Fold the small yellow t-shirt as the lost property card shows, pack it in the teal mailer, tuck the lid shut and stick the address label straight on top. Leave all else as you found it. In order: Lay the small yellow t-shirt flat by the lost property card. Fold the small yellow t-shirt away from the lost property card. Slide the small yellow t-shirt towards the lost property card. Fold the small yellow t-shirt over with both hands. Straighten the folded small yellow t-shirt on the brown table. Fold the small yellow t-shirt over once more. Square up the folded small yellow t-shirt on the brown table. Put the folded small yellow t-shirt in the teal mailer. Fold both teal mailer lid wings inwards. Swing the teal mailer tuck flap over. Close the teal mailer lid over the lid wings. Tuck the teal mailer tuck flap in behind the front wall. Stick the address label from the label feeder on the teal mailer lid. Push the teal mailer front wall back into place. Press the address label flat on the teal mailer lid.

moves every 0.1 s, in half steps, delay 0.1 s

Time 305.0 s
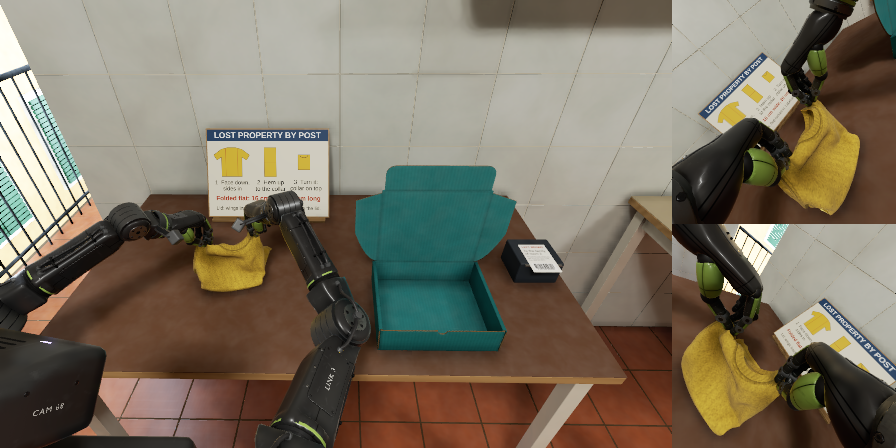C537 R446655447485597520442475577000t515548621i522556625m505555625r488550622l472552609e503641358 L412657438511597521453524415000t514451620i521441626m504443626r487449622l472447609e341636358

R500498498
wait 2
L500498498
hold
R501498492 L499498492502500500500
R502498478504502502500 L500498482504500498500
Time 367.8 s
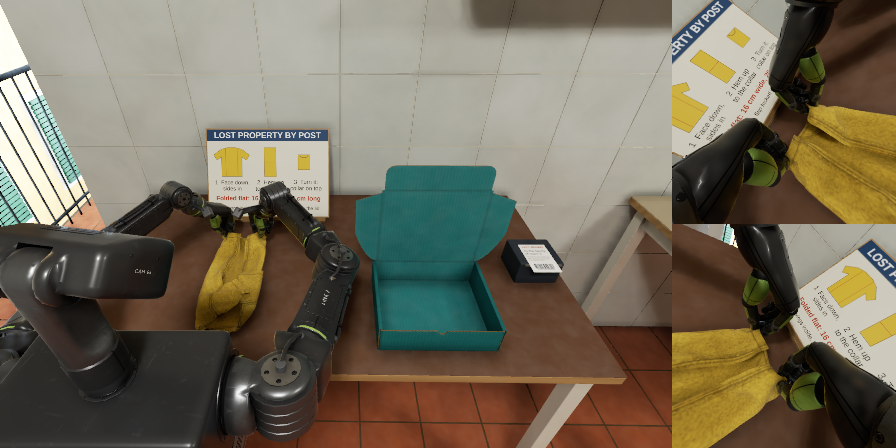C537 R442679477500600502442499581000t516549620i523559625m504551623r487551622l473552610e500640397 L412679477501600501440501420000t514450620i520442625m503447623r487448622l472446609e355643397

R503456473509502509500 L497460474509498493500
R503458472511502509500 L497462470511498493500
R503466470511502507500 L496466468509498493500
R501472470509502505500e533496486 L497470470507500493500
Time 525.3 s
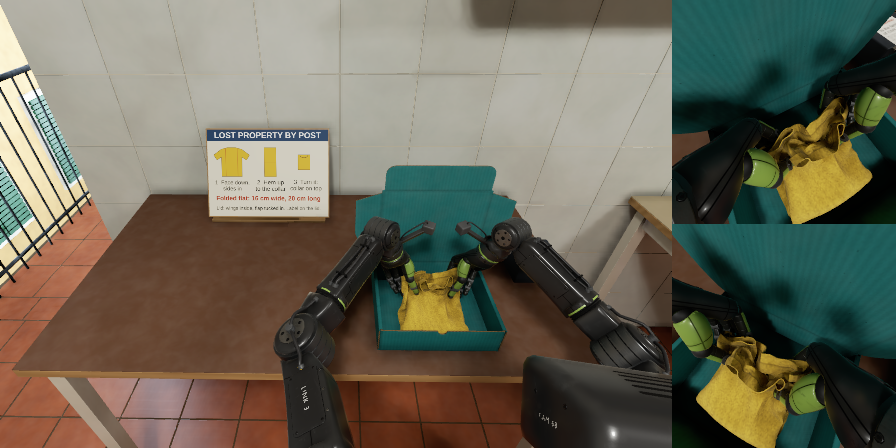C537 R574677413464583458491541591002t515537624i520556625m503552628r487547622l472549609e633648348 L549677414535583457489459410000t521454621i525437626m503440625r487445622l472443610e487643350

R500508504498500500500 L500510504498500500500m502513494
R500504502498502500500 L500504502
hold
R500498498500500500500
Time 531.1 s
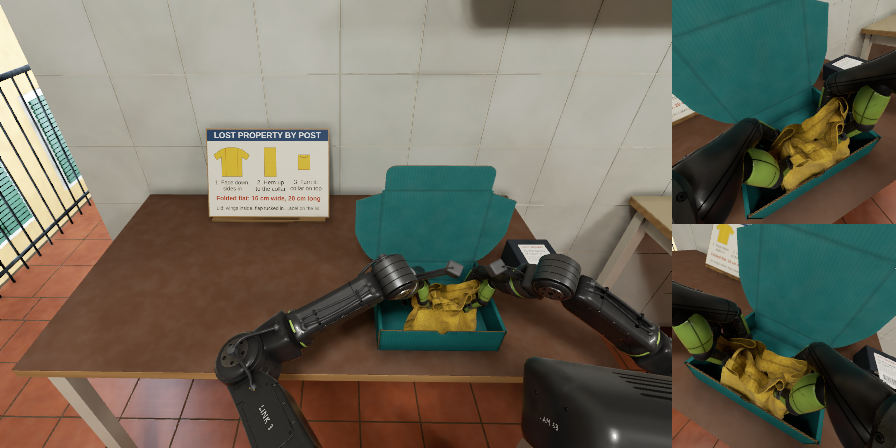C537 R573660388464593495491502600001t515538624i520557625m502553628r487547622l472549609e654652338 L550660388536593494488498401000t522453621i524437626m505440625r488446622l472444610e463643340

R499510510492500501500 L497510512492500499500
R500508516490500501500 L498508518488500499500
R500506522488500499500 L499504524486500500500
R501504528486500500500 L501504528488500501500
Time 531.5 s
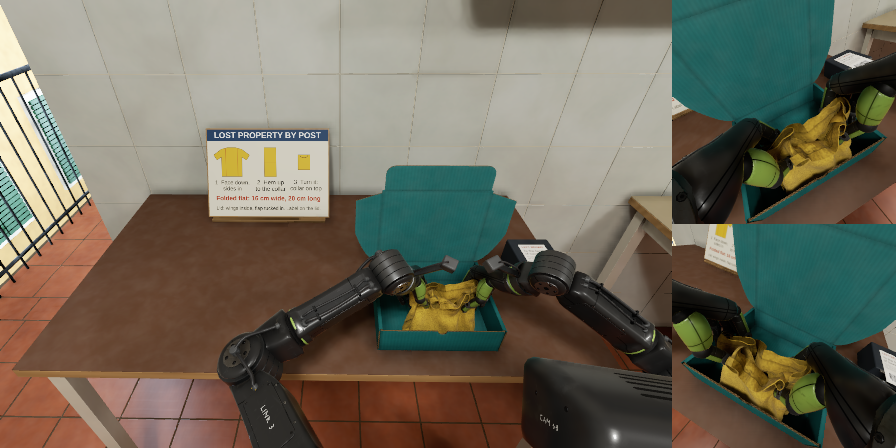C537 R573662390463592489491508599001t515538624i520557625m502553628r487547622l472549609e653652339 L549662391536593488488492401000t522453621i524437626m505440625r488446622l472444610e464644341

R501506530486500500500 L501504528488500501500
R499506528486500500500 L503504528486500500500
R501508526486500500500 L501506526486500500500
R501510526488500501500 L501510524488500501500
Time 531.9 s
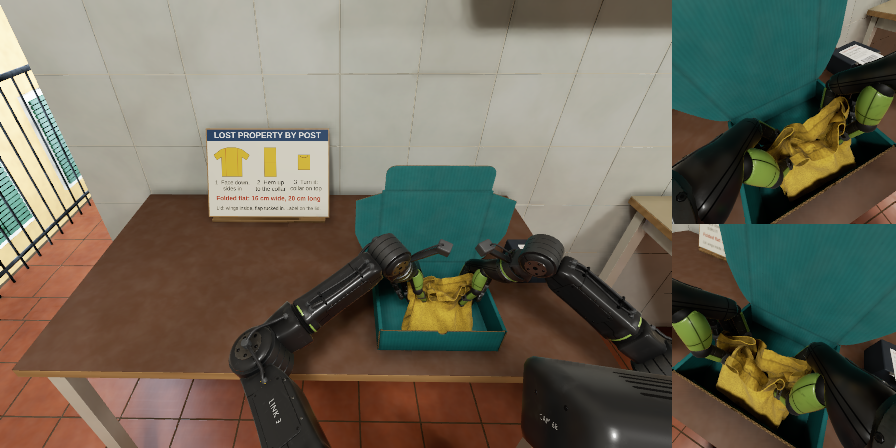C537 R573664396464591479491519598001t515538624i520556625m502553628r487547622l472549609e649651342 L549664397536591479488482402000t522454621i524437626m505440625r488446622l472444610e469643344

R501512524488500501500 L501512524488500501500
R500514522488500499500 L501514524488500501500
R500516520488500499500 L500516520490500499500
R500518520490500501500 L500518520490500499500
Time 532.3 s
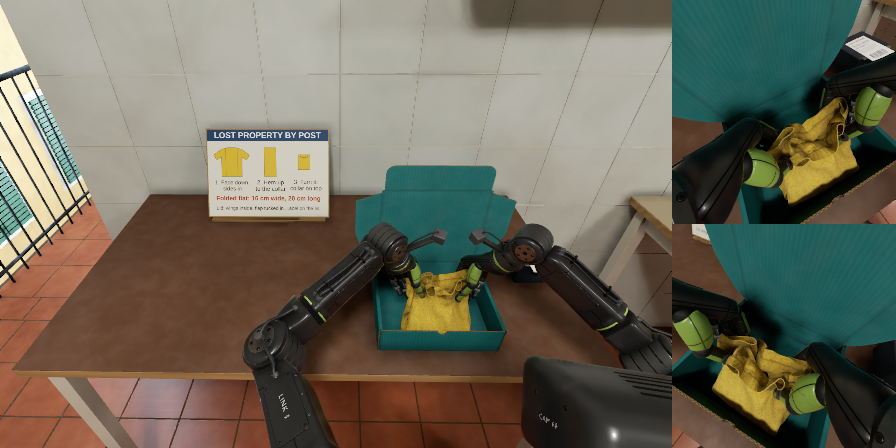C537 R573667402464588470490528595001t515538624i520556625m503552628r487547622l472549609e644650344 L550667402535589470488472405000t522454621i524437626m505440625r488446622l472444610e474642346

R500518520490502501500 L500518520490500499500
R500518520490502499500 L500516520490498501500
R500518518492500499500 L500518520492498501500
R500518518492500501500 L500518518492500501500
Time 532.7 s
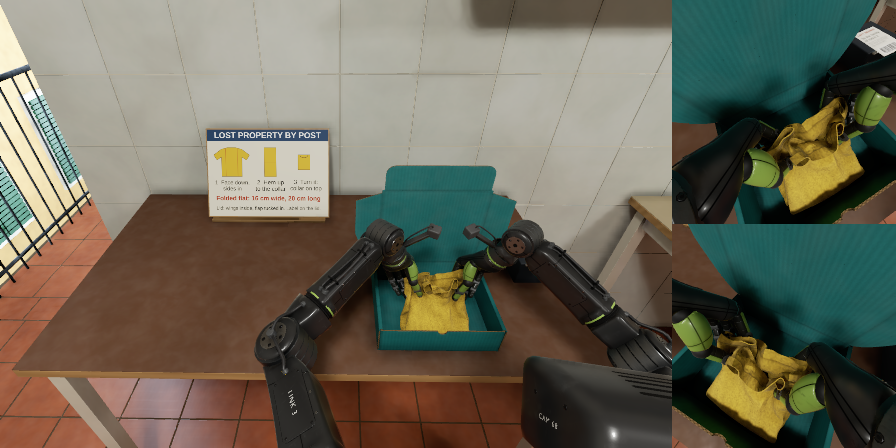C537 R574671406463586463491536593001t515538624i520556625m503552628r487547622l472549609e640649346 L549671407535586463488464407000t522454621i524437626m505440625r488446622l472444610e479643348

R500520518492500501500 L500520516492500501500
R500520516494500499500 L500520516494500501500
R500520514494500499500 L500520516494500499500
R500520514494500501500 L502520516494500499500
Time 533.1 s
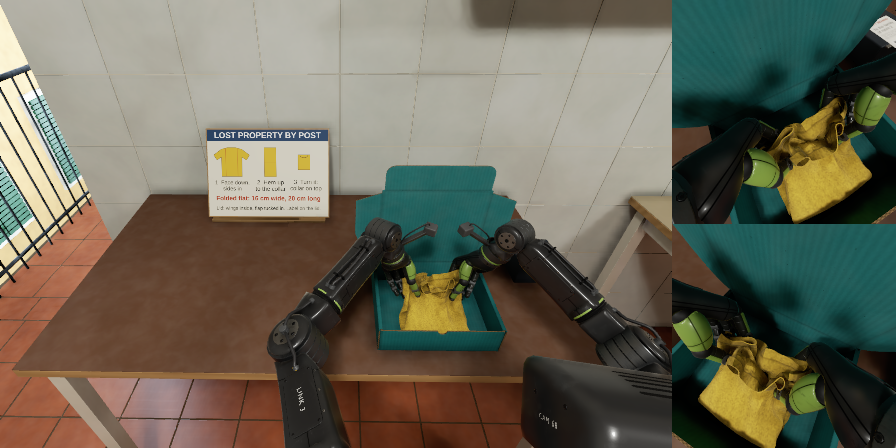C537 R573676410463583458490541591001t515538624i520556625m503552628r487547622l472549609e635649348 L549676411535584458488459410000t522454621i524437626m505440625r488446622l472444610e484643349

R500520514496500500500 L502518514
R501516512 L501514512498500500500
R501510508498500500500 L499510508
R501508506 L499506506
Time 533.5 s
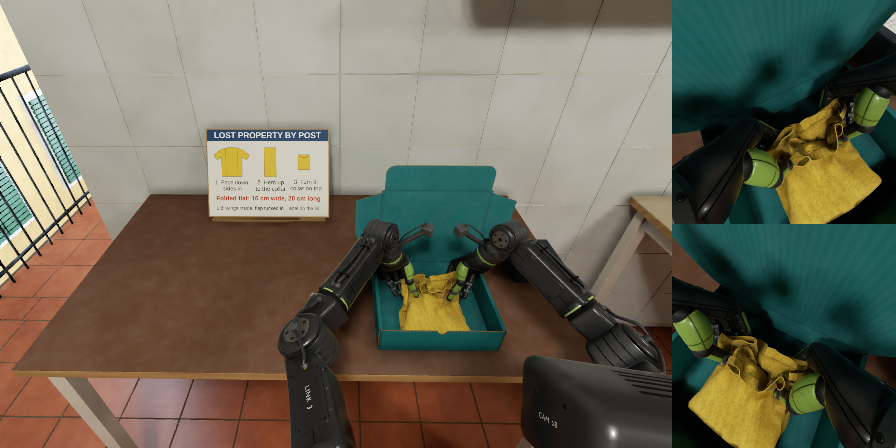C537 R574680414463582455490544589001t515538624i520556625m503552628r487547622l472549609e631648349 L550680414535582455488456411000t522454621i524437626m505440625r488446622l472444610e489643350

hold
L500500498
hold
L500498498
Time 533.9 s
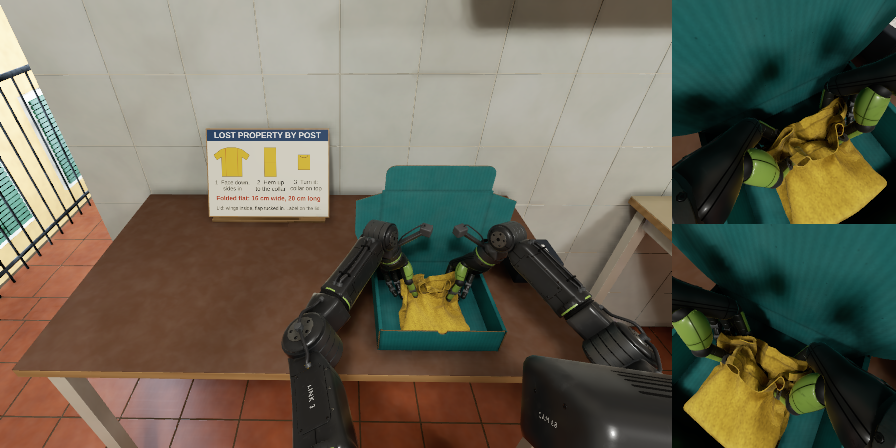C537 R574681415463581455490545589001t515538624i520556625m503552628r487547622l472549609e630648349 L550681415535582454488456411000t522454621i524437626m505441625r488446622l472444610e490643351

hold
hold
L500496498498500500500
hold
R500498498502502500500t505538480i500479491m503485492r500502500l500502500 L500498498502500500500t499473484i496524490m500511495l500499500
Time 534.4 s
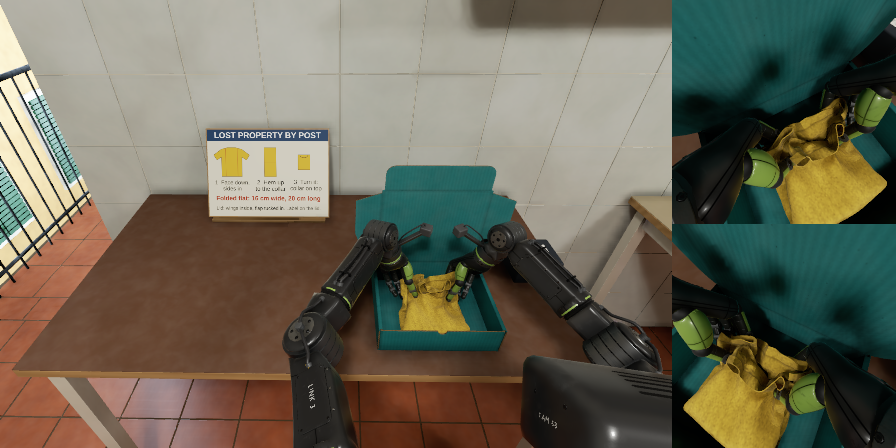C537 R574681415463581455490545589001t515538624i520556625m503552628r487547622l472549609e630648349 L550681415535582454488455412000t522454621i524437626m505440625r488446622l472444610e490643351

R500498500506502499500t502522492i500488496m502493495r500505500l499505500 L500500500506500499500t496490496i496514495m500506498r499497500l500496500
R500500504510502499500t500497500i501505500m501510499r500516500l499515500 L500500502510498501500t494512503i497501499m500496500r500491499l500490500
R501500506512500499500t500496500i502504500m503506498r500507500l500512500 L500500504512498501500t493512503i496503499m500499500r500494500l500494500
R501498506514500498500t500488500i502510499m502514498r501510499l501513500e512502497 L500500504514500498500t493520502i498496499m500493499r500490500l500493500
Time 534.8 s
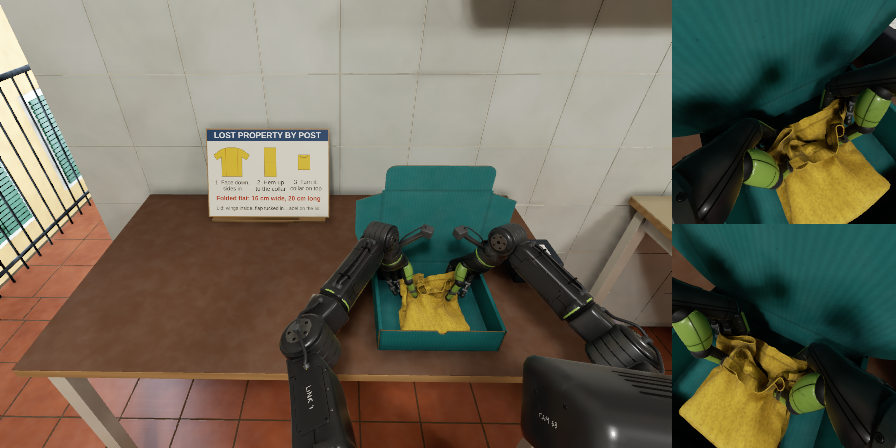C537 R574682416463584460491540591006t515537624i520559626m503557627r487556622l471558610e631649348 L550682416535584459489460409007t519459623i522437626m504439625r488441621l472438610e489644350

R500496504516500498500t500493501i501504500m502505499r501503500l501502500 L500498504516500498500t496513501i499499500m499497500r500498500l501498500e481502496
R500494504518500500500t500491500i500507500m501509499r500510500l500508500 L500496504516500500500t498512500i499493500m500494500r500493500l501493500
R500496504518502500500t500498500i500502500m500501500r500506500l500504500 L500494504516500500500t501502500i500497500m500498500r500497500l500496500
R500496504516502500500t500495500i500505500m499505500r500508500l500508500 L498498504516500500500t501502500i500495500m500495500r500494500l500494500
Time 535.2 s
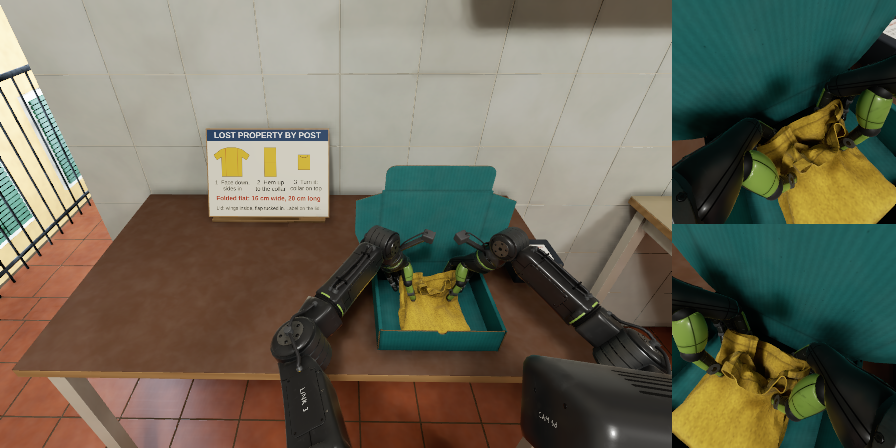C537 R574682418464588470491529595024t515527624i521566625m505567625r488564622l472567610e635650347 L550682418535588468488470405028t514476624i520434625m504433625r488434622l473432610e485645349

R500496502516500500500t500498500i500502500m499502500r500503500l500503500 L498496504518500500500
R500496504518500500500t500495500i500505500m500505500r500505500l500505500 L500496502518500500500t501502500i500496500m500496500r500496500l500496500
R498496502518500500500t500498500i500502500m500502500r500502500l500502500 L500496502516500498500
R500496504516500500500t500496500i500504500m500504500r500504500l500504500 L500498502516500498500t500503500i500496500m500497500r500497500l500496500
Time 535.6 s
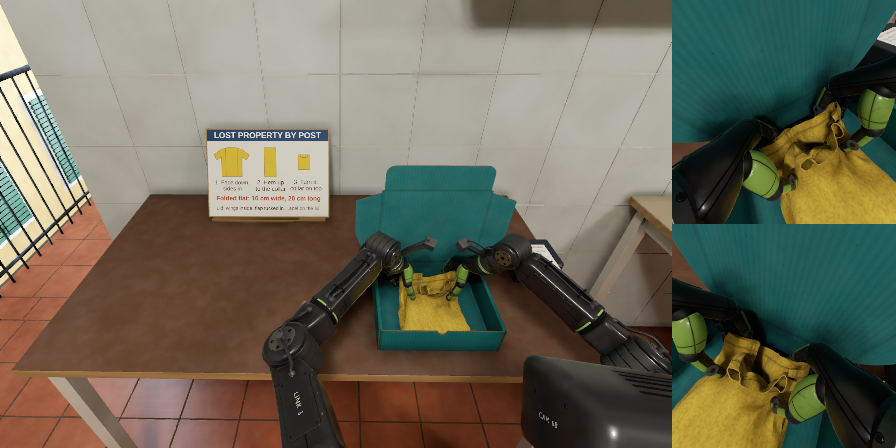C537 R574682419464591482492517598032t515523624i521571625m504571625r488570622l472573610e638653345 L550681420535591480488483402033t515477624i521429625m504429625r488429622l472427610e481646348

R500496504516500500500m500502500 L498496504518500500500
R500496504516500498500t500497500i500503500m500503500r500503500l500503500 L500496504516500500500t500503500m500498500r500497500
R500494504516500498500r500503500 L500494504516500498500t500503500i500498500m500498500l500498500
R501494506518500500500t500498500l500502500 L500494504516500498500r500498500
